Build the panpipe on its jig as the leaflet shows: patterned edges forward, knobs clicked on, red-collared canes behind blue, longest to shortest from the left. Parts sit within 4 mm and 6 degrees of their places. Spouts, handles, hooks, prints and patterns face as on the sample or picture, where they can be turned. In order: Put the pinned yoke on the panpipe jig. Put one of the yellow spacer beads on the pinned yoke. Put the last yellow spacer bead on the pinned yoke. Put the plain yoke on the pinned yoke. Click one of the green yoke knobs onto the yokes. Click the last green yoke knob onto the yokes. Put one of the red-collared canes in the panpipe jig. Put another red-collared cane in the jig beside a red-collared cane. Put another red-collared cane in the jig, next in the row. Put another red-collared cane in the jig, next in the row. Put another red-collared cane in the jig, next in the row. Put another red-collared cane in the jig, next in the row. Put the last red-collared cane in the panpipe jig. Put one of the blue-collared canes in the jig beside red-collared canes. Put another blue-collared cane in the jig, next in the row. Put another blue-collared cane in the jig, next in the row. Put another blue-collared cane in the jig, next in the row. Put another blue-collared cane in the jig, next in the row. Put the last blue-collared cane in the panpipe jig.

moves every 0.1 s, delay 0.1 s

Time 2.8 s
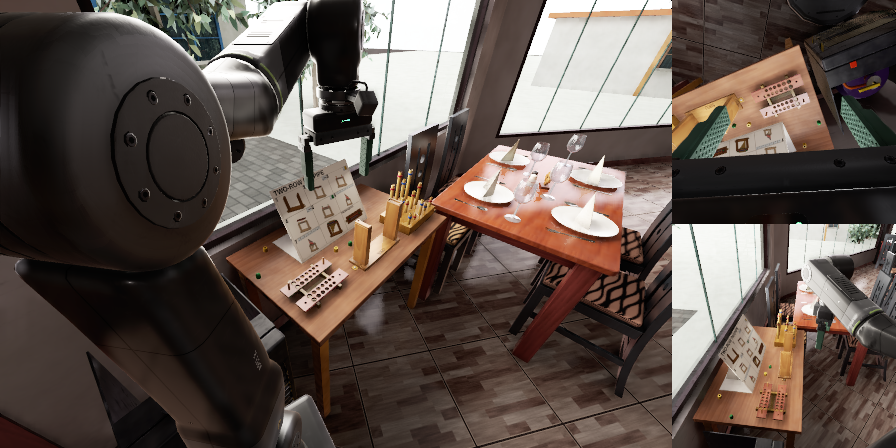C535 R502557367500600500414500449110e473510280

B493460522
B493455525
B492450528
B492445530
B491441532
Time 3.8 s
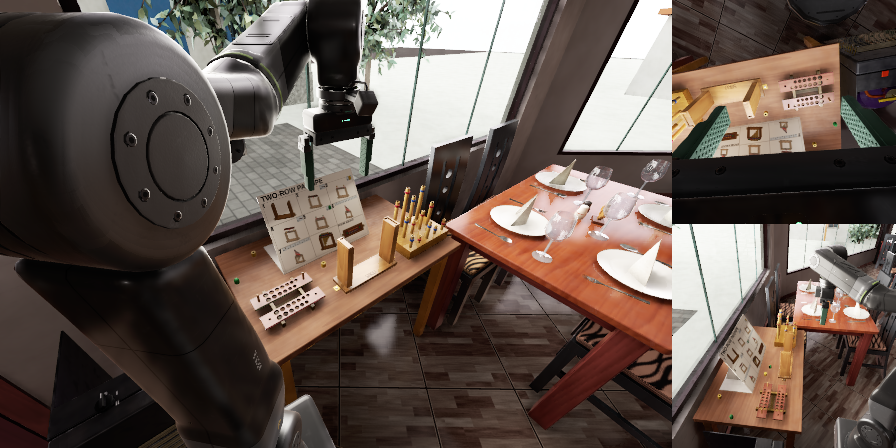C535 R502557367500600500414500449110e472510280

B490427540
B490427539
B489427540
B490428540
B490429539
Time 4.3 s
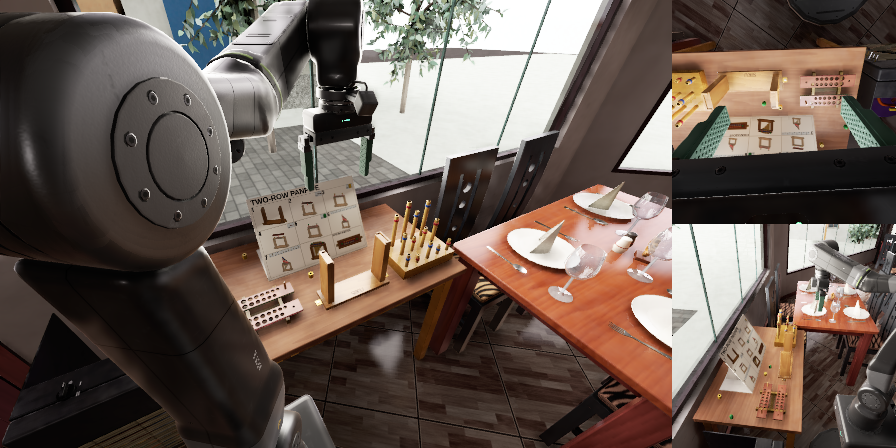C535 R502557367500600500414500449110e472510280

B490431537
B490434536
B491437535
B492440533
B492444531
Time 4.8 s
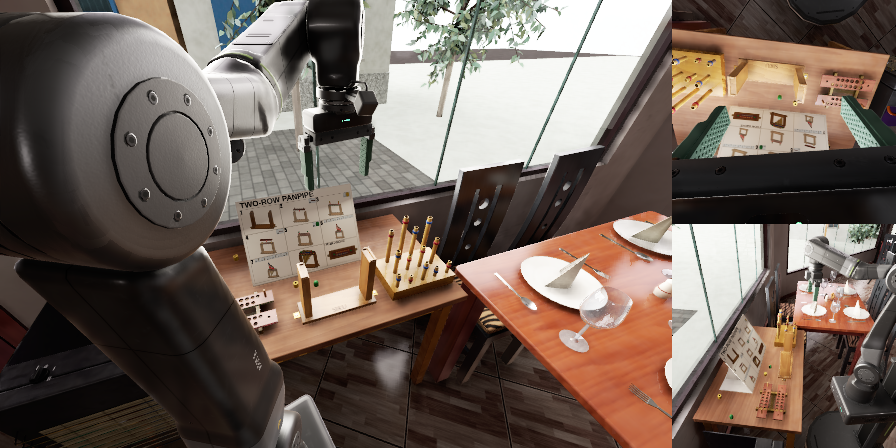C535 R502557367500600500414500449110e472510280

B492449528
R498499499 B493454525
B494459522
B494464520
B495470517
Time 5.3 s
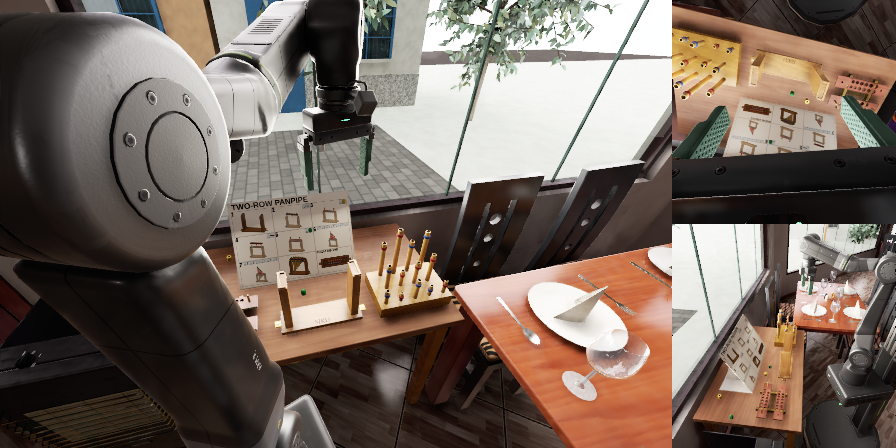C535 R502557367500600500414500449110e472510280

B496476513
B497483509
B498489506
hold
hold
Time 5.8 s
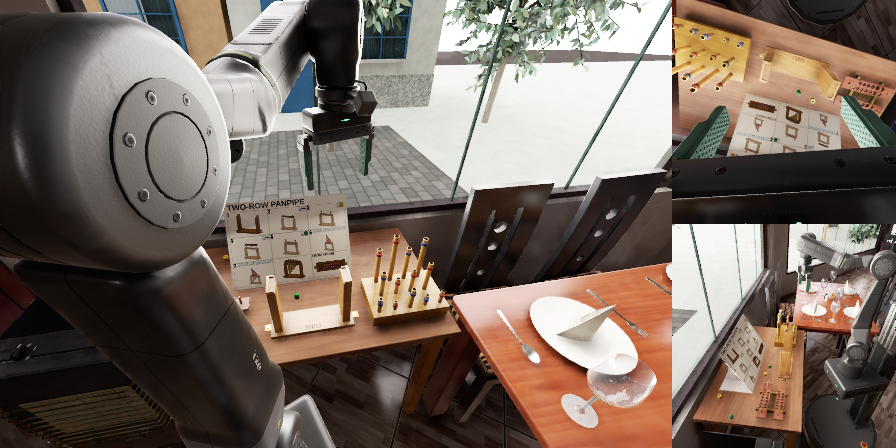C535 R502557367500600500414500449110e472510280

hold
hold
hold
R499491500500499500500
R496485500500497500460
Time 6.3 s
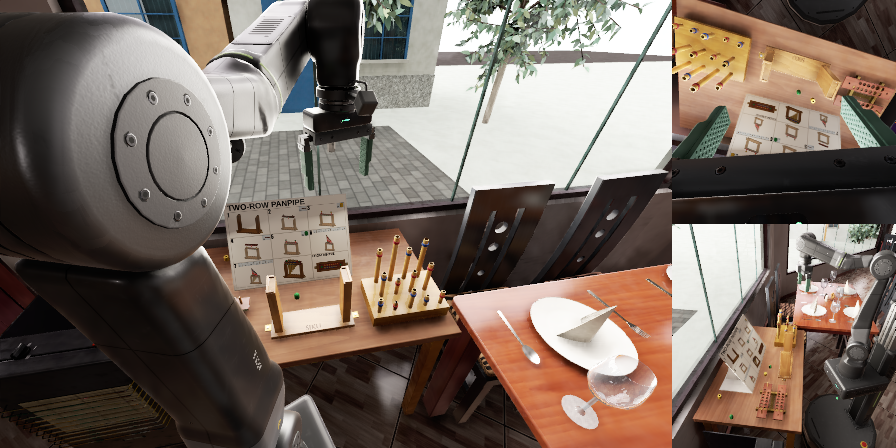C535 R502557367500600500414500449110e472510280

R487493502500492500460
R477506504500489500460
R469521506500488500460
R465533506500489500478
R463538507500489500500
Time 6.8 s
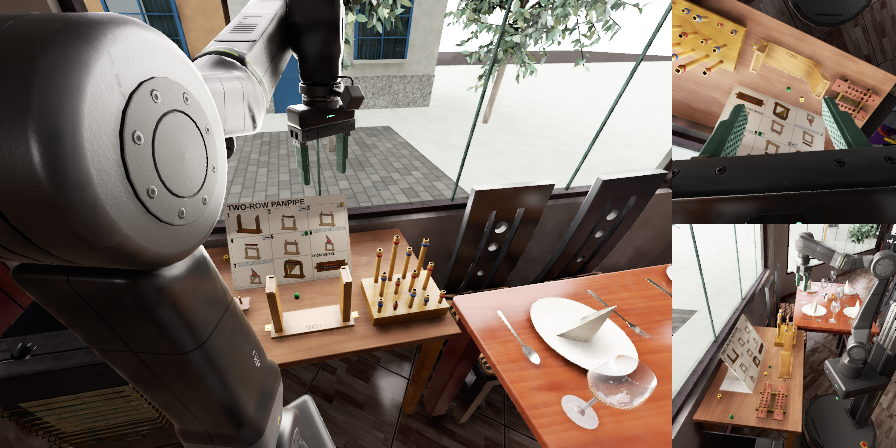C535 R496556368500600500421500439074e472510279

R463538507500489500500
R464539507500489500500
R465539507501489501500
R464538507501489501500
R464538507500489501500
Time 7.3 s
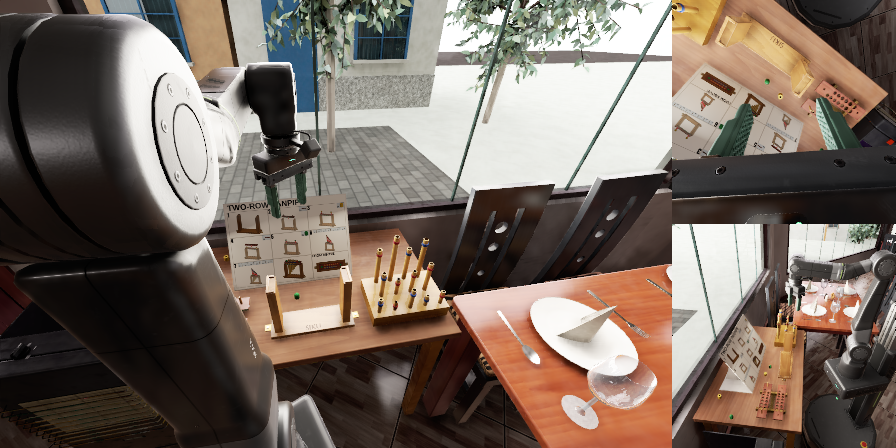C535 R474578372500600500437500422062e472510281

R464539507500489500500
R464539507500489500500
R464538506500489501500
R465538507500489501500
R465538507501489500500
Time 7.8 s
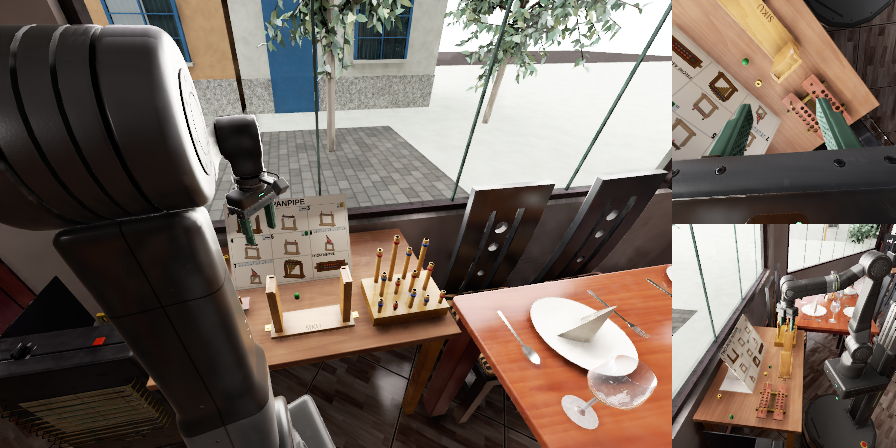C535 R457597376501600499453500412062e468510290

R465538507501489500500
R464538507500489501500
R465538507500489501500
R465538507500489501500
R465538506501488500500
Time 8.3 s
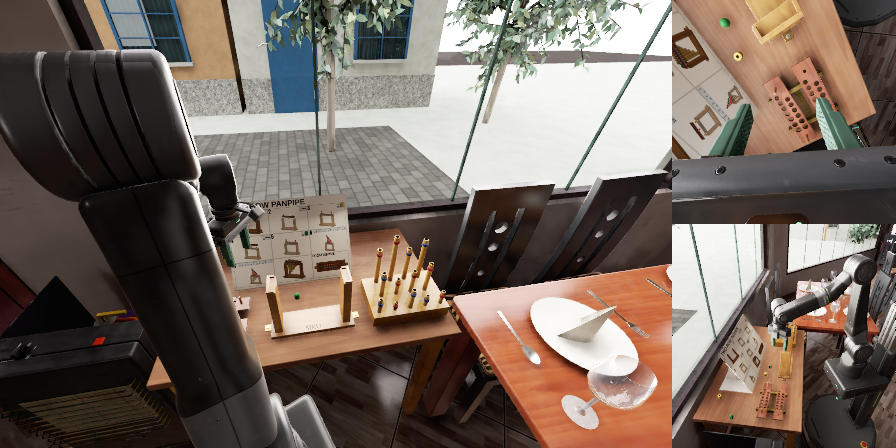C535 R438619380500600499472500404062e458514305

R464538507501489500500
R465538507500489501500
R465538507500489501500
R465538506500489501500
R466536506500488500500
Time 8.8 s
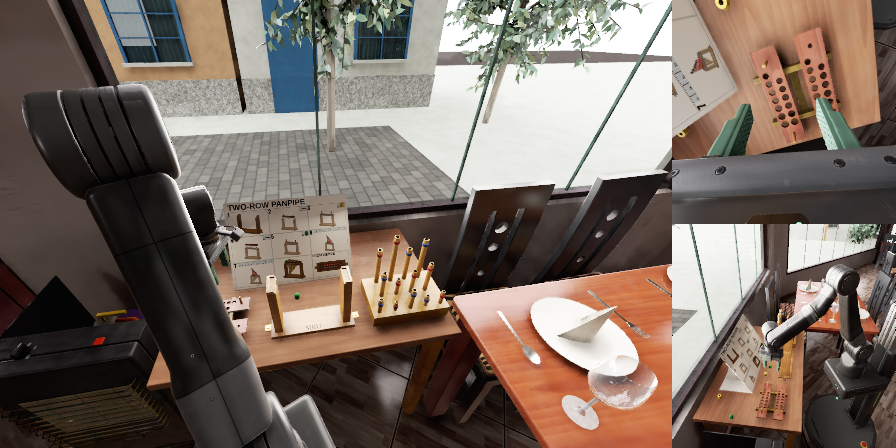C535 R419640384500600499493499400062e443522320

R469535506501488500500
R476536504501490501500
R483535503500492501500
R491529502500495501500
R497520500500497500500
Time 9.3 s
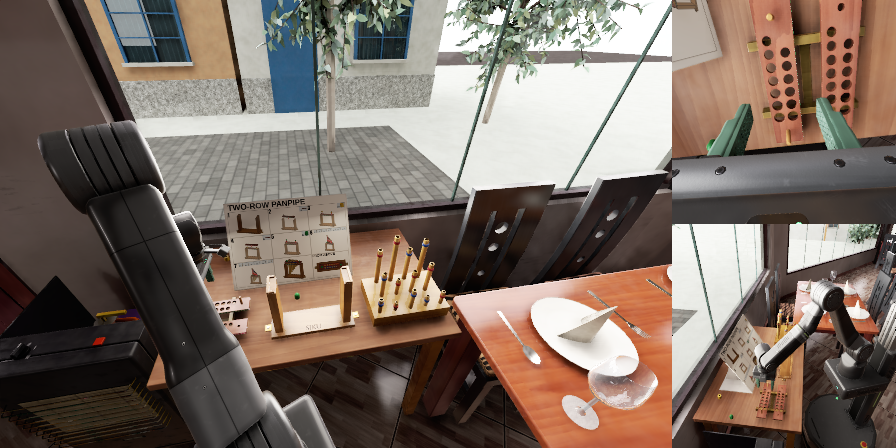C535 R403660387500600500513500401062e428535331

R500509499
hold
R501499500501500501500
hold
hold
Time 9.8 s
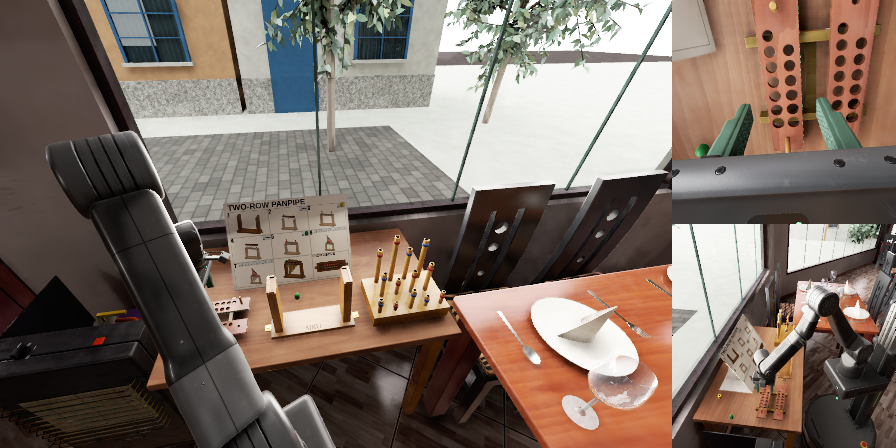C535 R401667387500600500517500401062e426538333

hold
hold
R501499499
R501498499
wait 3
R501506499
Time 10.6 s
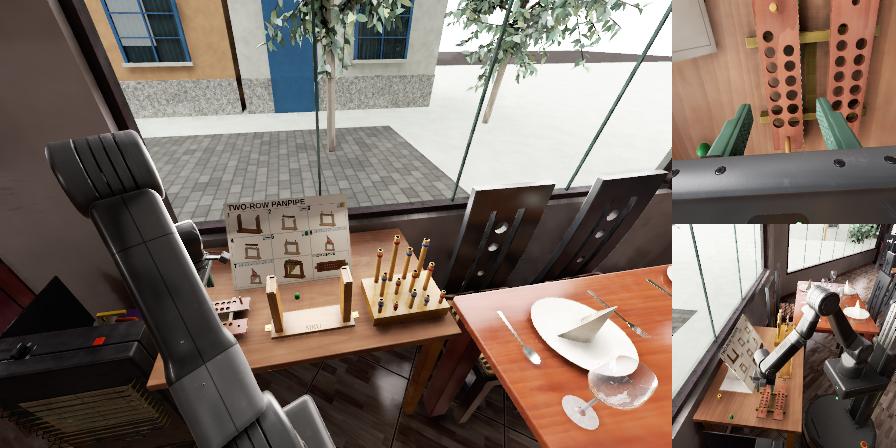C535 R401667387500600500517500402062e426537333

R501514500
R502523500
R502529500
R501528500
R501523500
